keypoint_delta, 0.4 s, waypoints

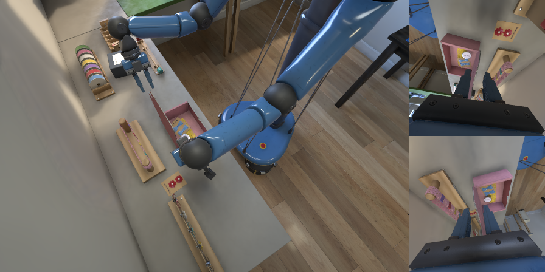R -249 671 561, 24 88 -42, 89 -2 46, 30. L -86 671 281, -25 87 41, -83 2 -55, 30. Base. Camera 1672, -2 89 45, 100 2 0

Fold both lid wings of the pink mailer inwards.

R506526487500501501497504505 L492526515500500498502503494 B500500500
